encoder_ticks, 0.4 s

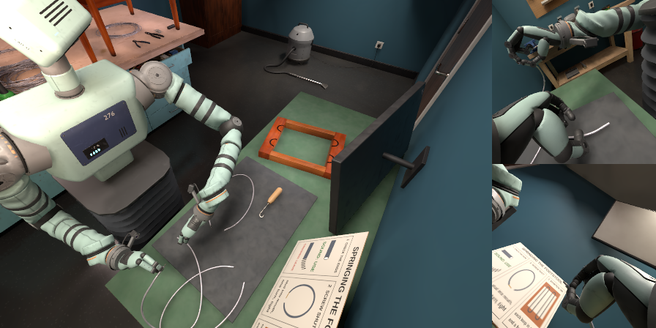R joints -14 3 -12 124 59 -7 -52, 437 -151 179, 87 23 -44, 43 7 90, 0, tips 16 32 90, 16 43 92, 6 38 53. L joints 53 34 -62 98 101 -67 4, 368 -16 72, -30 -5 -95, -17 99 0, 10, tips 14 -23 90, 14 -55 92, 6 -37 62. Torso joints 262. Base. Camera 720 -182 834, -37 54 -76, 82 58 1
1888,2086,1913,3462,2720,1969,1452,0,16,32,90,16,43,92,6,38,53,2648,2432,1342,3162,3193,1289,2090,10,14,-23,90,14,-55,92,6,-37,62,262,0,0,2048

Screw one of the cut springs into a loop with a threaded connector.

1888,2086,1913,3462,2721,1969,1452,0,16,43,85,19,30,82,6,38,53,2613,2399,1319,3130,3181,1303,2046,10,14,-23,90,15,-56,92,6,-37,62,262,0,0,2048
